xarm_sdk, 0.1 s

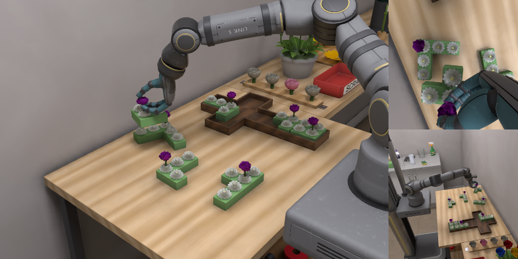R 641 95 161, 81 37 -46, -42 -19 -89, 16, tips 13 23 105, 18 52 106, 4 52 105. Base. Camera -125 756 647, 58 -64 -49, -75 -67 -1
arm.set_servo_cartesian([641.0, 95.3, 161.5, -117.3, 0.1, -65.5])
arm.set_gripper_position(174)
arm.move_thumb(12.6, 23.0, 104.7)
arm.move_index(18.0, 51.9, 105.6)
arm.move_middle(3.7, 52.3, 105.3)
base.move(0.0, 0.0, 0.0)

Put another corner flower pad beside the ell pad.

arm.set_servo_cartesian([614.9, 11.2, 161.2, -116.6, 0.1, -56.4])
arm.set_gripper_position(20)
arm.move_thumb(13.6, 30.6, 102.9)
arm.move_index(17.2, 46.4, 104.1)
arm.move_middle(3.7, 51.6, 104.7)
base.move(0.0, 0.1, 0.0)
